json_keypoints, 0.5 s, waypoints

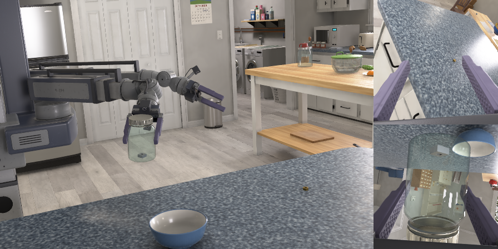R 226 -725 1124, -43 -78 -45, 89 -46 -6, 77. L 616 -467 1139, 60 -70 -38, -39 -68 62, 80. Camera -114 -1927 1451, 36 90 -23, 92 -39 -7
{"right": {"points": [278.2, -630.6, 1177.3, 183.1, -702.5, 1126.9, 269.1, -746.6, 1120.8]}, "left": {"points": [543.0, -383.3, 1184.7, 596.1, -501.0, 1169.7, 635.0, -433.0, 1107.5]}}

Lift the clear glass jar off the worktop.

{"right": {"points": [267.7, -657.9, 1147.5, 190.3, -734.3, 1080.7, 270.1, -735.6, 1046.2]}, "left": {"points": [525.8, -435.9, 1168.6, 564.1, -557.5, 1143.2, 583.9, -494.4, 1068.1]}}
